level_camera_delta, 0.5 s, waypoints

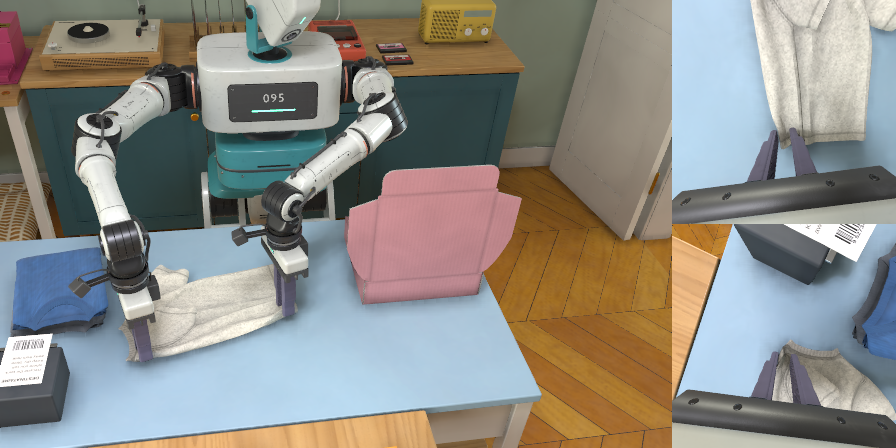R -320 997 860, 1 100 -3, -43 4 90, 22. L -59 996 988, 2 100 -3, -44 3 90, 22. Base. Camera 1788, 3 62 78, 100 -4 0

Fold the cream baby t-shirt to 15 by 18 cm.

R500467501500500500508 L500467502500499500508 B500500500
